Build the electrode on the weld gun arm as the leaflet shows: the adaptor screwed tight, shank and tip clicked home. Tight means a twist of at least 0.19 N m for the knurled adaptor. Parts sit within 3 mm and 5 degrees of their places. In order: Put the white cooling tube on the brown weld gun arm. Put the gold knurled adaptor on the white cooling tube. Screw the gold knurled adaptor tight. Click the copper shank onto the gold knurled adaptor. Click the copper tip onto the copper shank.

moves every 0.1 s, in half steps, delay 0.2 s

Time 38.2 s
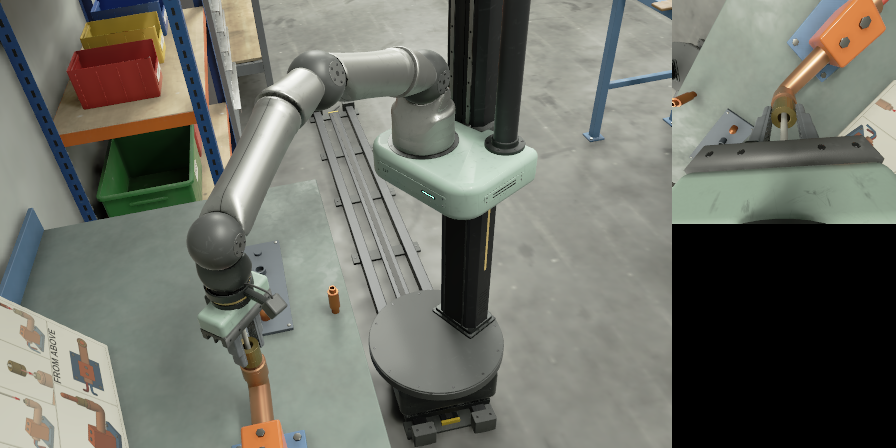C539 R449687406500600500432500427032e483613489

R500500500502608501500
R500500500500610500500
R500500500500610500500
R500500500500608500500
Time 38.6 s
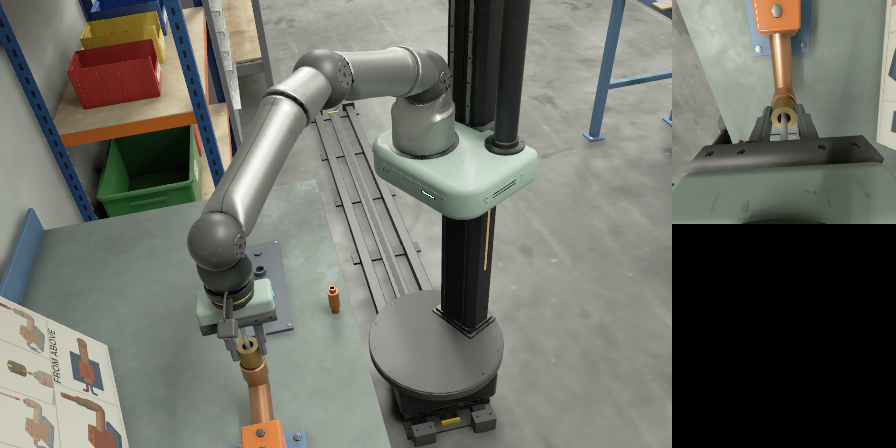C539 R449687406500600500401500512032e485612487

R500500500500608500500
R500500500500610500500
R500500500500610500500
R498500499500608500500
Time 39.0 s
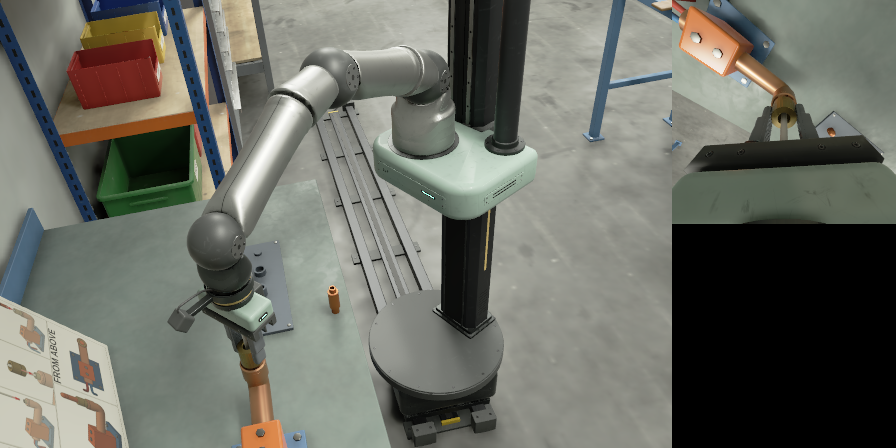C539 R449687406500600500442500581032e489612486

R500500500500608500500
R500500500500610500500
R500500500500610500500
R498500499502610501500
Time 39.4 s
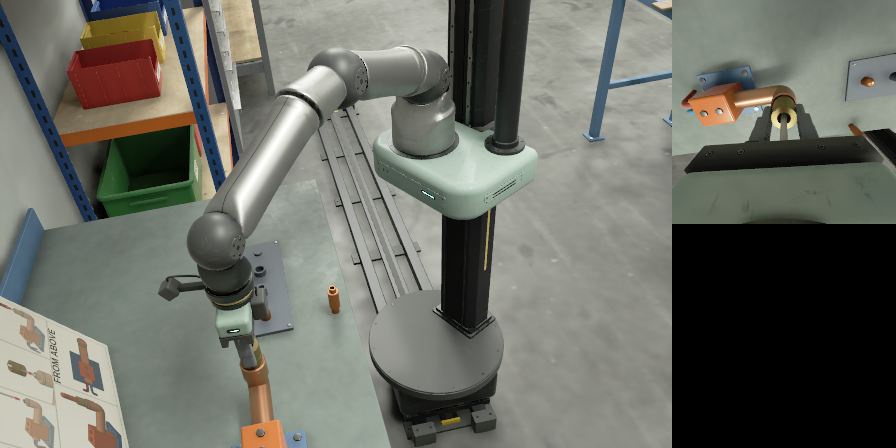C539 R449687406500600500511500599032e492611484

R500500500502608501500
R500500500502608501500
R500500500500610500500
R499500502500610500500
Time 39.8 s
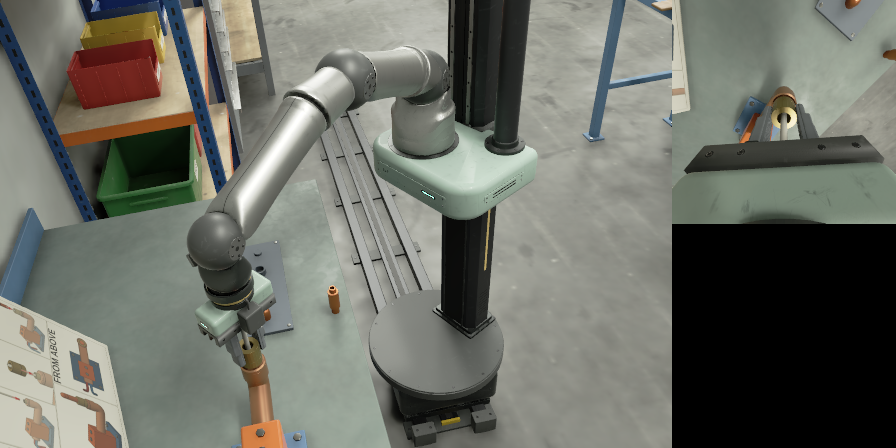C539 R449687406500600500581500559032e495612482

R500500500500602500500
R500500500500562500500
R500500500500520500500
hold
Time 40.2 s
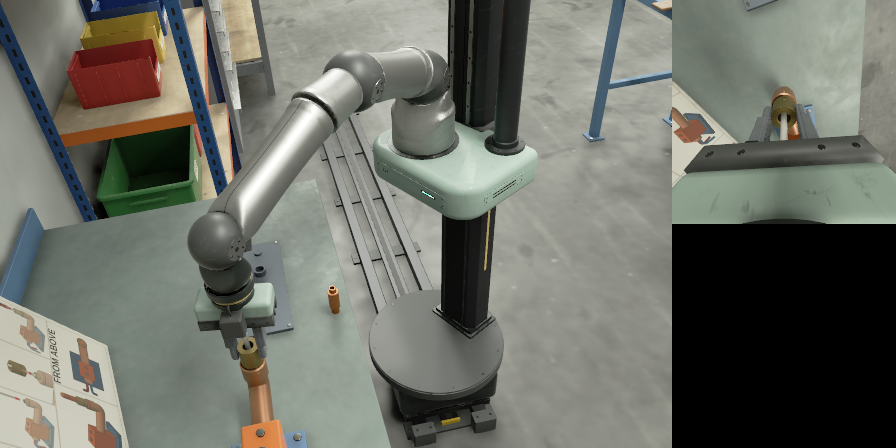C539 R449687406500600499599500486032e498612481

hold
R500500500500500500512
hold
hold
